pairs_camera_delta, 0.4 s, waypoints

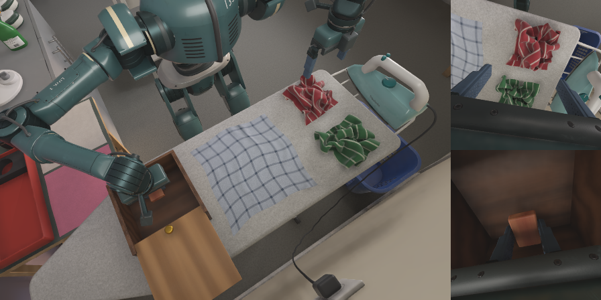R -196 110 672, -2 30 95, -86 48 -17, 39. L 270 -235 664, 6 44 90, 85 -49 19, 110. Base. Camera 813, -6 -44 -90

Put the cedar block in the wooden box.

R: position x=+2 y=+15 z=+31 rotation rx=-0.2 ry=+0.1 rz=+0.0 grip=-9 | base forward=+0 left=+0 turn_left=+0.0
